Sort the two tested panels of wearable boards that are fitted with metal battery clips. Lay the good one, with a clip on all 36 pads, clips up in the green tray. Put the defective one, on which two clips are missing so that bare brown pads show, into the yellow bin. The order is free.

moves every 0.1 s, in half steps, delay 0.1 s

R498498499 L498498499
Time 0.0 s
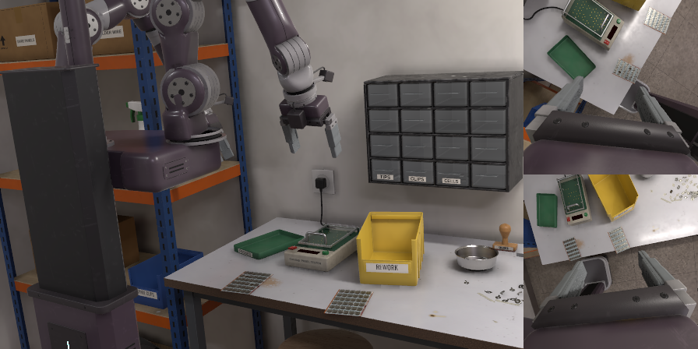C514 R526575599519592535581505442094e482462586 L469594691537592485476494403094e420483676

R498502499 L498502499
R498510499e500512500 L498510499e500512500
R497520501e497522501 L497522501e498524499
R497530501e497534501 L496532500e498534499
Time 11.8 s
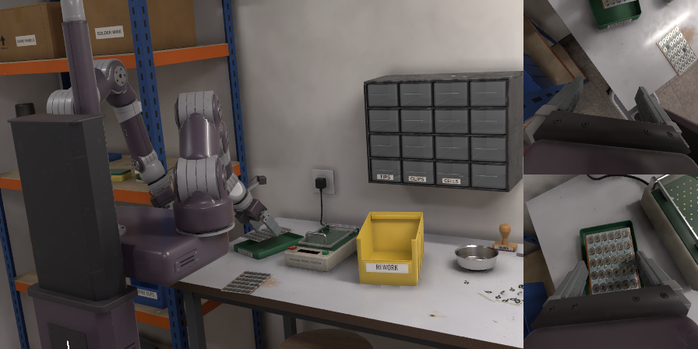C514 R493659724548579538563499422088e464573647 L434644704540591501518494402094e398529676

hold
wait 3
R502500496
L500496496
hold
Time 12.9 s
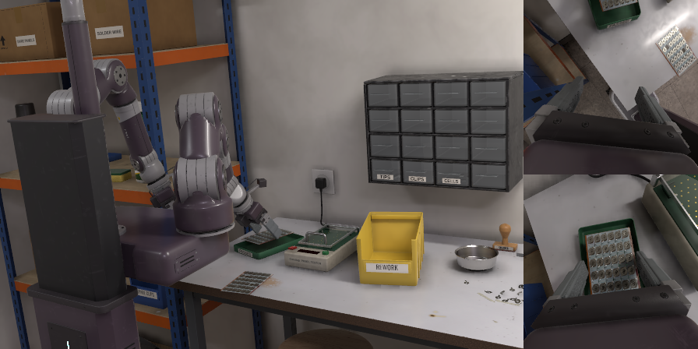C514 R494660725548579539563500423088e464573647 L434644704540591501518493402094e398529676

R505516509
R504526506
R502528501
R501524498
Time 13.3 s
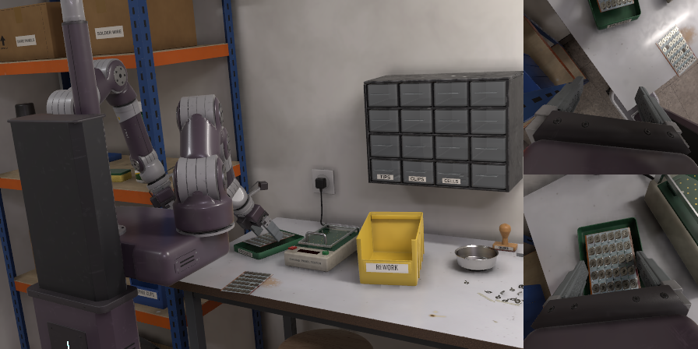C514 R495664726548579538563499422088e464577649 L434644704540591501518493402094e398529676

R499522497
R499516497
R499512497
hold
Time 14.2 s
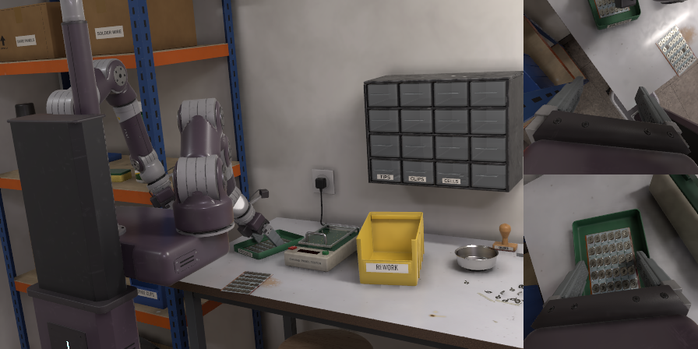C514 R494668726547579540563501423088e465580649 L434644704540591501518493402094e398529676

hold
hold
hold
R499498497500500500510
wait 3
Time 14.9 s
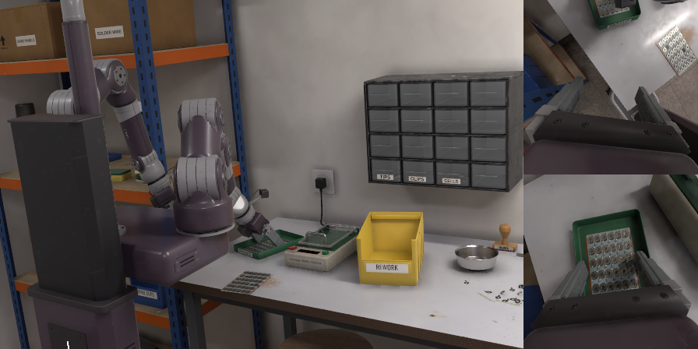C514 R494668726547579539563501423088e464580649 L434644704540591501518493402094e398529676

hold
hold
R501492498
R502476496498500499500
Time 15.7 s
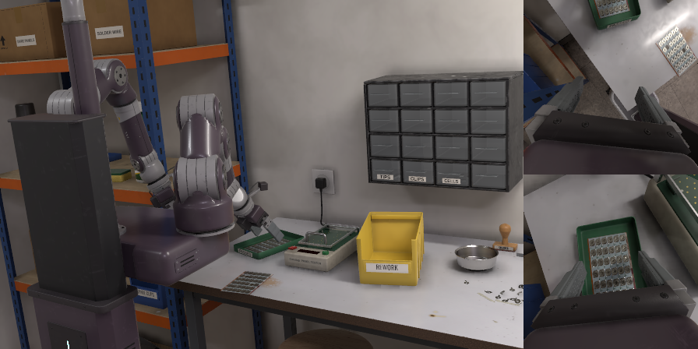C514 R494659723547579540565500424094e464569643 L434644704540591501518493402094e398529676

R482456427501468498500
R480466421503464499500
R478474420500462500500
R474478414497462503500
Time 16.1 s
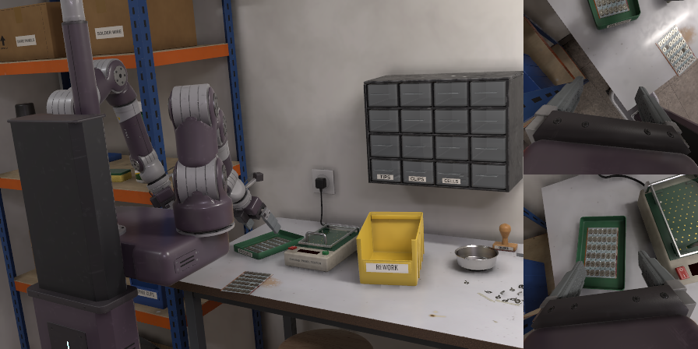C514 R490650708537577551581500441094e465556627 L434644704540591501518493402094e398529676

R472484405491466505500e508432447
R469490392483474508500
R469496388477484512500
R472506385472494514500
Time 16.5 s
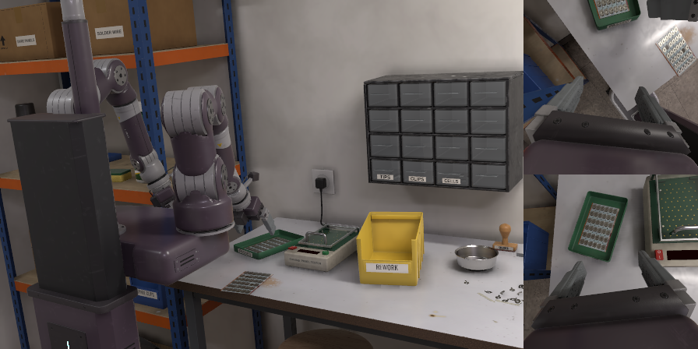C514 R484647688523582552592500460094e466542617 L434644704540591501518493402094e398529676

R476512391468502514500
R475520397467510516500
R476534400468512514500
R480540417475510511500e506498531
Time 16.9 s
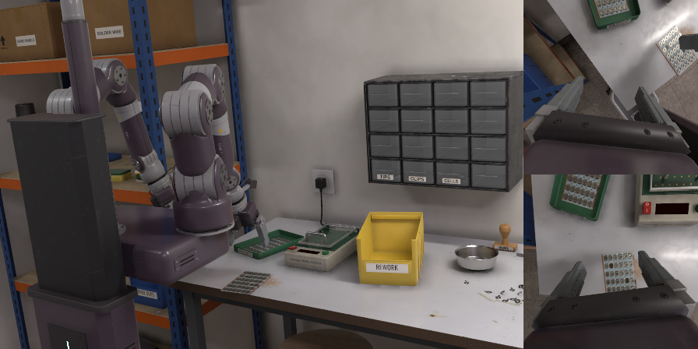C514 R479651666515593532591501458094e466534620 L434644704540591501518493402094e398529676

R484542432483506510500
R491538452
R494528469495500502500
R497514483
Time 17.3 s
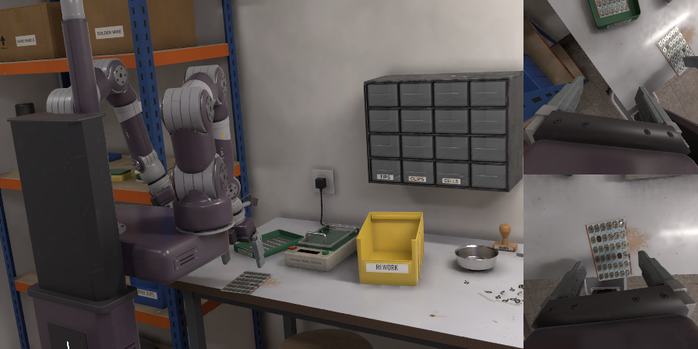C514 R477659653511597522589501454094e467538620 L434644704540591501518493402094e398529676

hold
hold
hold
R503504512
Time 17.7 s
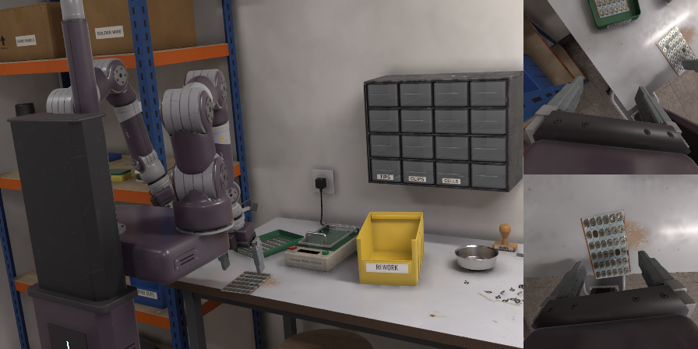C514 R476660652511597521589500455094e467538620 L434644704540591501518493402094e398529676

R508510527502500501500
R511518535
R511526533
R507530523
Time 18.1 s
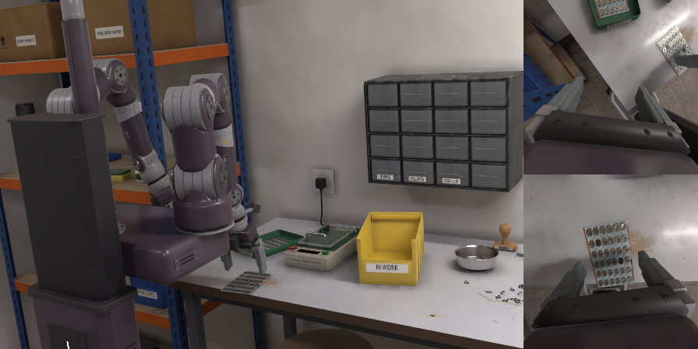C514 R478664659510597521589501454094e469543626 L434644704540591501518494402094e398529676

R503530512
R500524504503502499500
R500518500
R498514499
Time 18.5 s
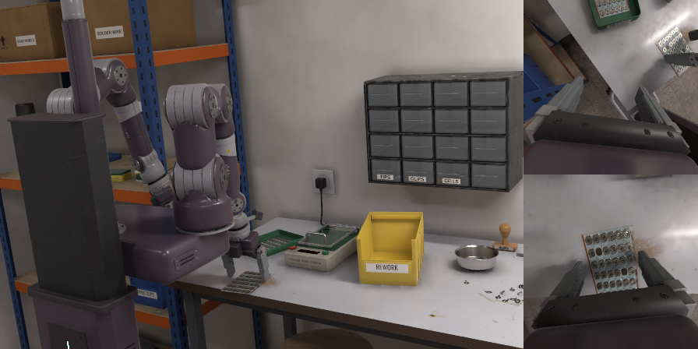C514 R479670661511597522589501454094e469548627 L434644704540591501518494402094e398529676

R499512497
R501510498
R501510498
hold
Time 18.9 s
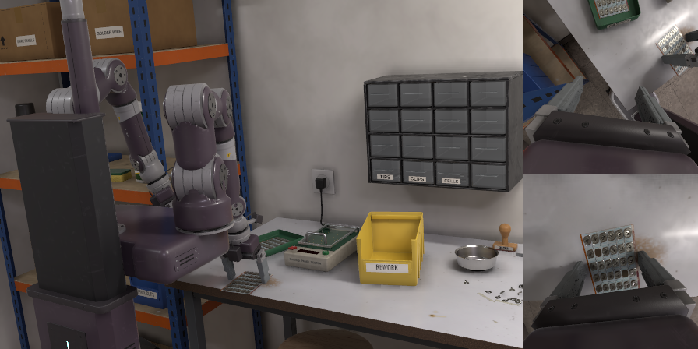C514 R479671661511597522589501454094e469550627 L434644703541591501518494402094e398529676

hold
hold
hold
R501512498500498500473
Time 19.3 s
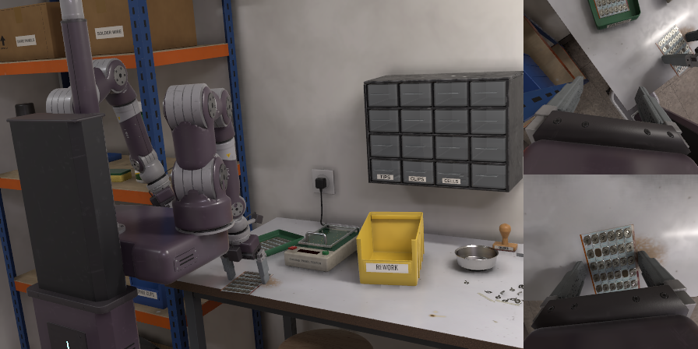C514 R479671661511597522589501454094e469550627 L434644703541591501518494402094e398529676

hold
hold
R501512498
hold
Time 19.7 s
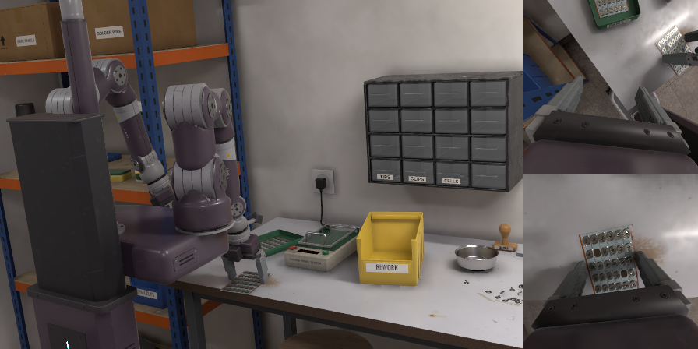C514 R479671661511597522589501454088e469550627 L434644703541591501518494402094e398529676

hold
R503490497
R510466498
R528442501503500499500
R543430497503500499500
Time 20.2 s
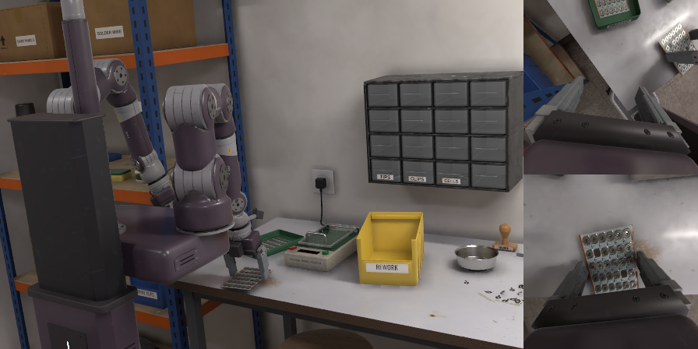C514 R481665661511597523589501455088e470544625 L434644704540591501518493402094e398529676

R563426497503498497500
R577426499506496496500
R587432497509496495500
R591436497510496493500
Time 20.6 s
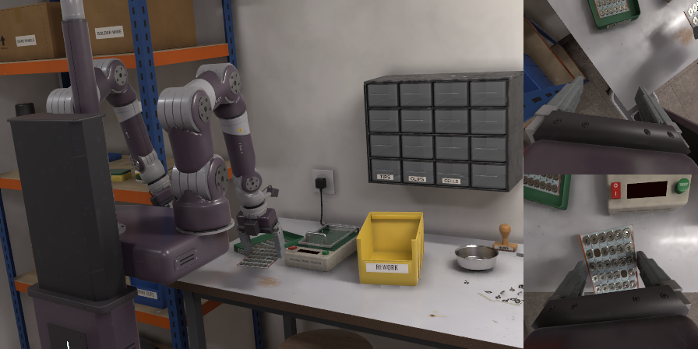C514 R496650661512595528590502457088e475534617 L434644704540591501518493402094e398529676

R596444495510496493500
R598448495510496493500
R602452497510494493500
R602454497510494493500
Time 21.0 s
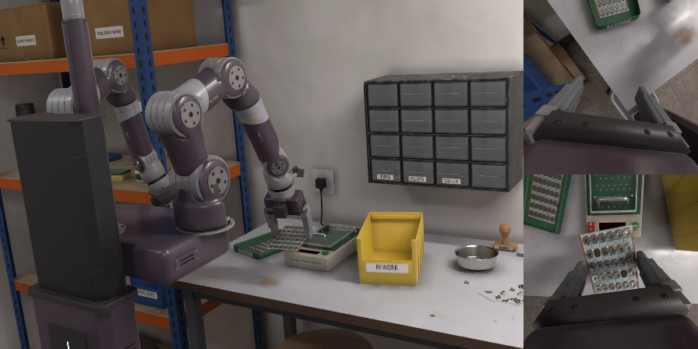C514 R516639660514592535592501461088e479532609 L434644703540591501518493402094e398529676

R605458496511494494500
R605462496511496494500
R606466497512496492500
R608470498512494492500
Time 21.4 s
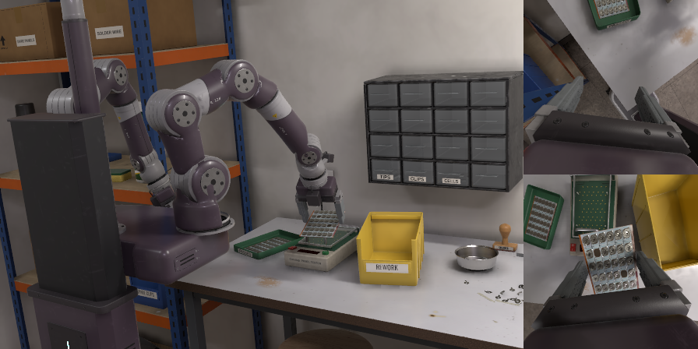C514 R538632660516589543593501464088e486534607 L434644703540591501518494402094e398529676

R608474498511494494500
R608478498511496496500
R606486497509498495500
R600492496509498495500
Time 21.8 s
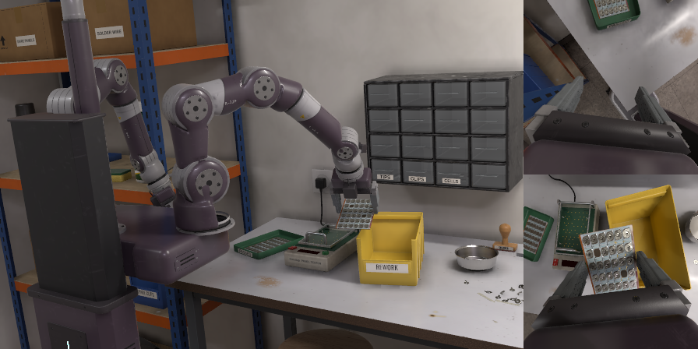C514 R561628659516585550595501468088e499540607 L434644704540591501518494402094e398529676

R589500496507498494500
R576506496506498496500
R556508496
R540510498
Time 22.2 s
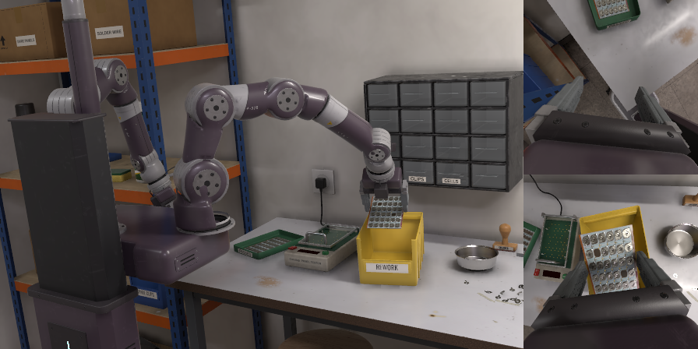C514 R577629659516583553595501470088e511547608 L434644703540591501518494402094e398529676

R521506498
hold
hold
hold
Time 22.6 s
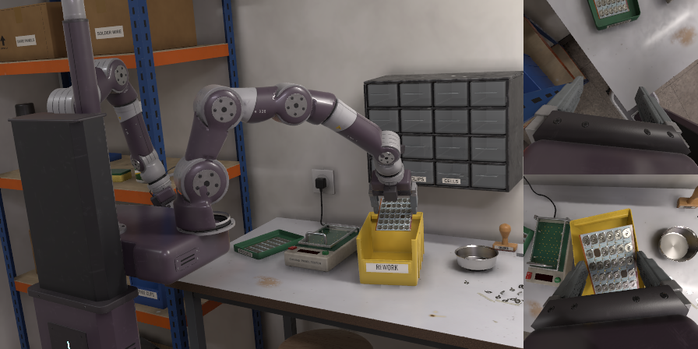C514 R580630659517583554595500469088e513549608 L434644703540591501518494402094e398529676

hold
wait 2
R496496500
hold
hold
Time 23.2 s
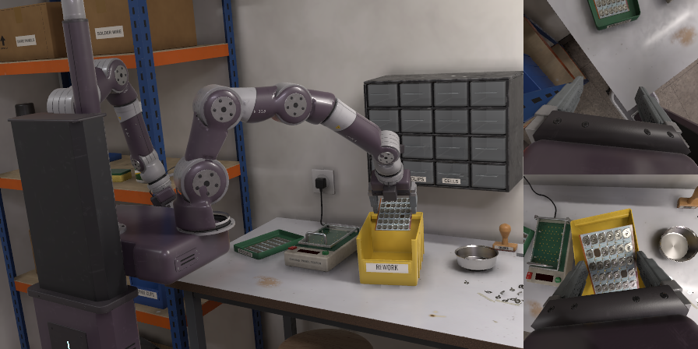C514 R579630659517583553595500469088e513549608 L434644703540591501518494402094e398529676

hold
R489514504
R483532508
R484548511
R491556511
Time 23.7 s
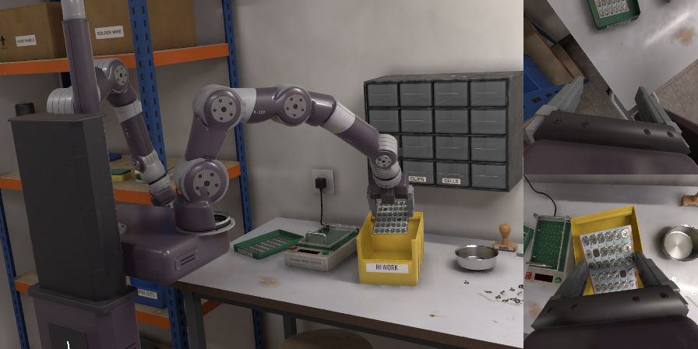C514 R578634660517583554595500469067e513551609 L434644703540591501518494402094e398529676

R494550508
R497524503
hold
L496498498
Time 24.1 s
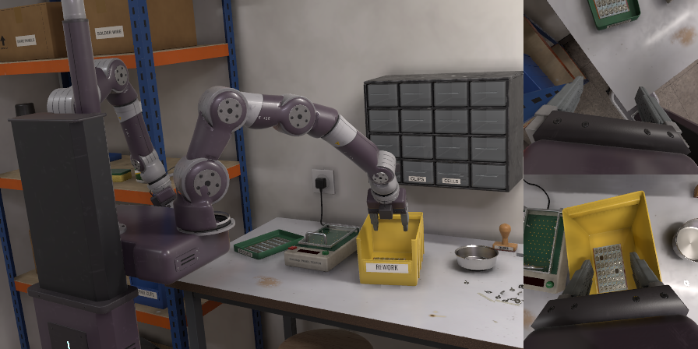C514 R577643662517583554595500469067e514555610 L435644704540592501518494402094e398529676

R497490497500500500527
R496472494
R494450489
R492430483
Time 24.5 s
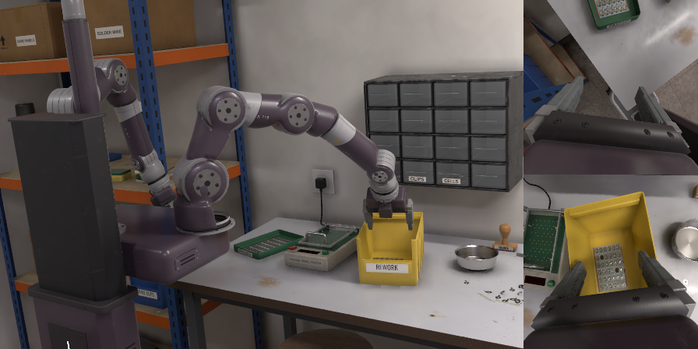C514 R577639661517583554595500469094e513552609 L434644703540592501518494402094e398529676

R489426471503500499500
R482432451508500497500
R478446436511500496500
R476460435510500498500
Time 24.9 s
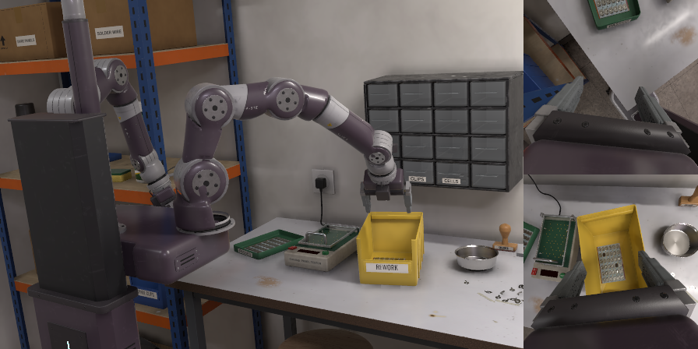C514 R574625653519580556595500469094e506542602 L434644703540592501518493402094e398529676

R479472443507498499500
R484480456
R490486469
R494490484
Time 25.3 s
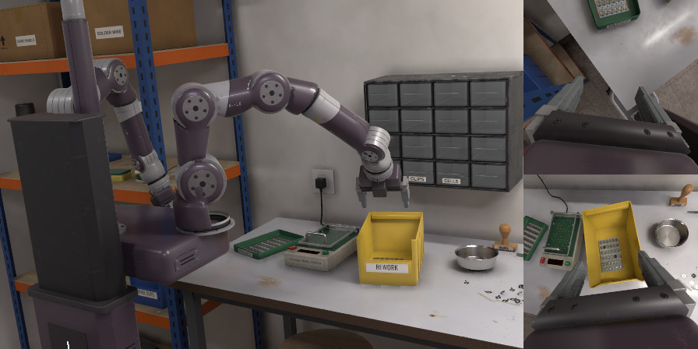C514 R570620642519578560595500470094e501539597 L434644703540591501518494402094e398529676

R496494494500500500500
R498498499
hold
hold
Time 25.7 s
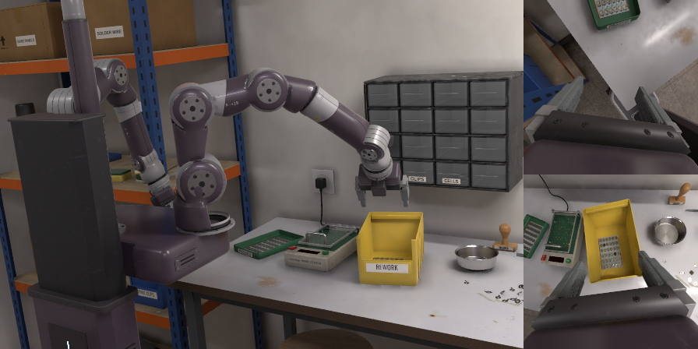C514 R570619641519578560595500470094e501539597 L434644703540591501518494402094e398529676

hold
hold
hold
hold
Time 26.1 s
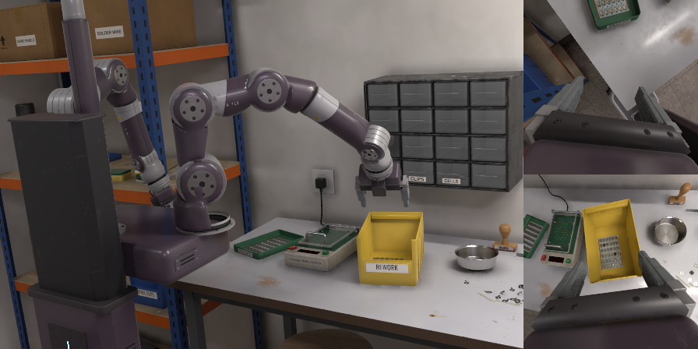C514 R570619641519578560595500470094e501539597 L434644703540591501518494402094e398529676

hold
hold
hold
hold
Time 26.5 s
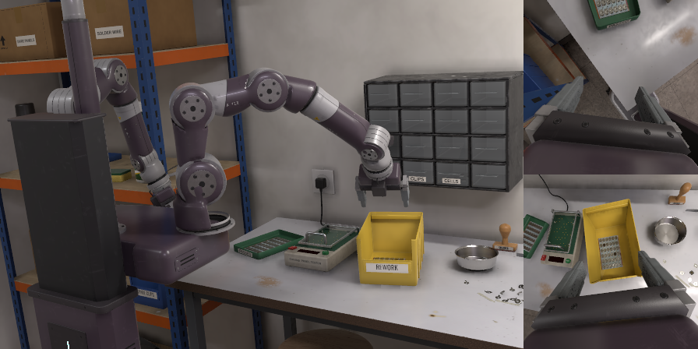C514 R570619641519578560595500470094e501539597 L434644703540591501518494402094e398529676

done
